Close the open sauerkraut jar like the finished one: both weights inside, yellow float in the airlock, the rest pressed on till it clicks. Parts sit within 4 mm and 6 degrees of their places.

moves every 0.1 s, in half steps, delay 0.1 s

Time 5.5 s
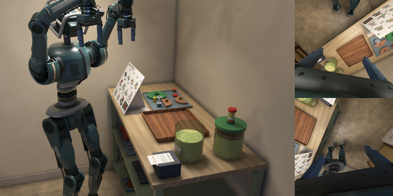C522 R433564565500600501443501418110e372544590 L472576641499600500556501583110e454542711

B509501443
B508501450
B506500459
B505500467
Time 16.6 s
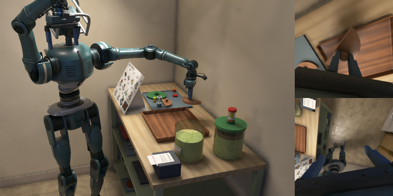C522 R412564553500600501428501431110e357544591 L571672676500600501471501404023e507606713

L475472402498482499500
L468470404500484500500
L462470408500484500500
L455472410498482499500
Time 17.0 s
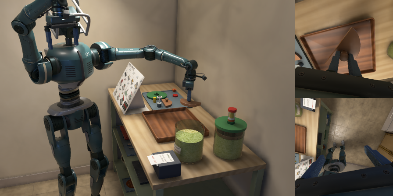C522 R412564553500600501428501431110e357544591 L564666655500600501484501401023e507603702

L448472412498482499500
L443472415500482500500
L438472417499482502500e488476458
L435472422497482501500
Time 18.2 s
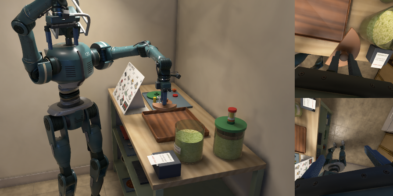C522 R412564553500600501428501431110e357544591 L520650605499600500524500403023e497592675

L458484466498490499500
L478492483
L493496496
hold
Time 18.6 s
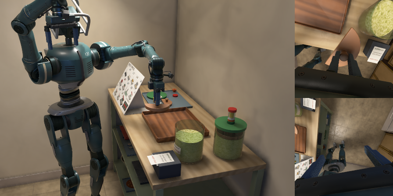C522 R412564553500600501428501431110e357544591 L514649600500600499529500404023e495591672

hold
hold
B504497503
B510492508
B517487513
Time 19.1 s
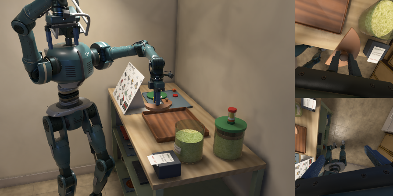C522 R413563552500600501428501430110e358544588 L515648599500600499530499404023e495591671

L501500496502498501500 B524482518
B530478523
B536474527
B540471530
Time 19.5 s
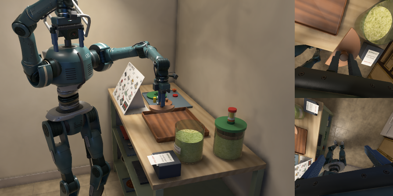C522 R424564539500600501433501426110e367544571 L523648593499600500537500407023e497591663

B544468533
B546467535
B547466535
B548466536
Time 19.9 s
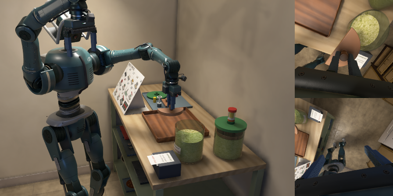C522 R443564519500600501441501419110e382544546 L535648583499600500546500411023e503591651

B547467535
B545468533
B541470531
B536474528
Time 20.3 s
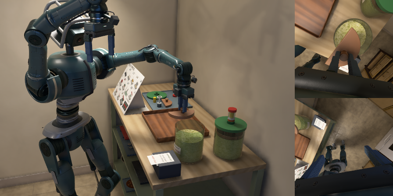C522 R464564502500600501450501413110e400544523 L549649576499600500555500417023e509591639

B532477525
B526481520
B519485515
B513490509
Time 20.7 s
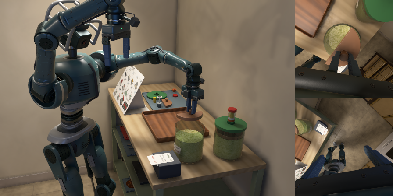C522 R477564493500600501456501410110e412544510 L557649572499600500561500420023e513591633

B506496504
hold
hold
hold
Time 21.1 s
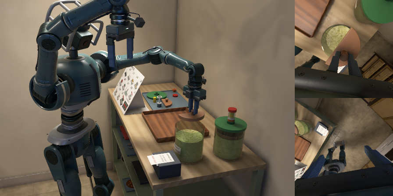C522 R478564493500600501456501410110e414544508 L558648572499600500561500421023e514591632

hold
hold
hold
hold
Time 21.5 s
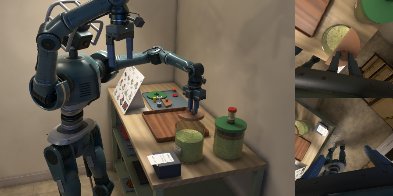C522 R478564492500600501456501410110e414544508 L558649572499600500561500421023e514591632

L497512491
L495530482
L497548484
L499556489
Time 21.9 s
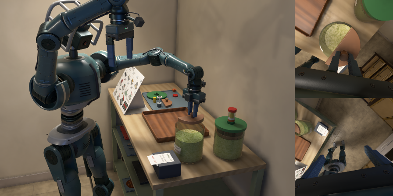C522 R478564492500600501456501410110e414544508 L557655569499600500561500421023e514594630

L499552496
L499542497
L499536497
L501536498
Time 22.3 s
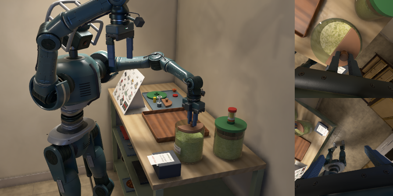C522 R478564492500600501456501410110e414544508 L557666568499600500561500421023e515599629

L501536498501500498500
L501536498
L498534499
L499530502
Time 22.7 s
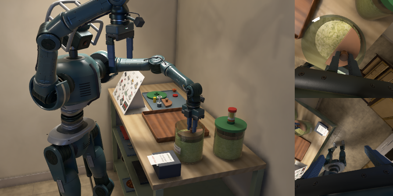C522 R478564492500600501456501410110e414544508 L557674568500600500561500421023e515603628

L500516500
hold
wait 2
L500498500
hold
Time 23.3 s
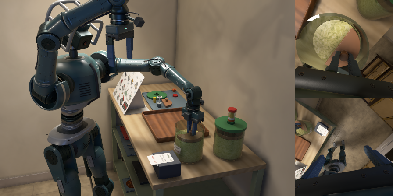C522 R478564492500600501456501410110e414544508 L557676568500600500561500421023e515605627

hold
hold
L500500500500500500513
hold
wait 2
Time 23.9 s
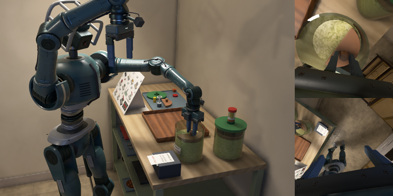C522 R478564492500600501456501410110e414544508 L557676568500600500561500421036e515605627

hold
hold
L501480503500508500500
L505456512500516500500
L514440534500524500503
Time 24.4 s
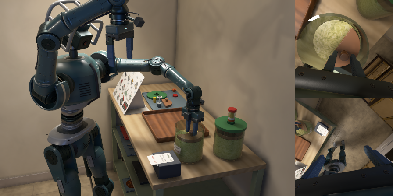C522 R478564492500600501456501410110e414544508 L558673568500600500558500418036e516602629

L524436556500530500500
L532452577499534502500
L539472594499534502500
L541492601502534501500
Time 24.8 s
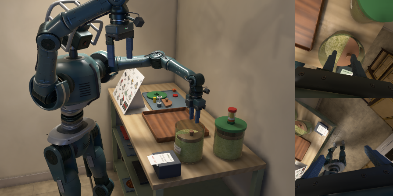C522 R478564492500600501456501410110e414544508 L563661582500600500537500407039e517597642

L539504601502534501500
L535512600500536500500
L535516601500536500500
L532520603502534501500
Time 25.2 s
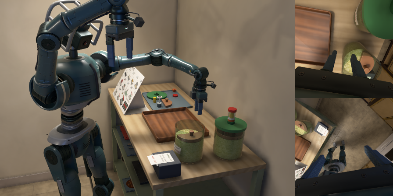C522 R478564492500600501456501410110e414544508 L571662605500600500511500401039e516600656

L530522604502534501500
L525522605500536500500
L521522605500536500500
L516522606500534500500
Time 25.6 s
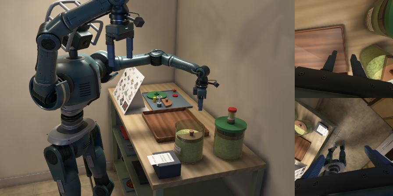C522 R478564492500600501456501410110e414544508 L577667628499600500485500401039e514603668

L513520605500534500500e482506549
L506522605500536500500
L499522607500536500500
L493522607503536499500
